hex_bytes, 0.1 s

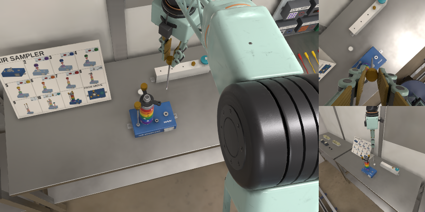R 82 828 560, 0 100 1, 79 0 -61, 26. Base. Camera 2151, 5 91 42, 100 -5 0

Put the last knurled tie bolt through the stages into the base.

75180B7B380880665BEE5800800800
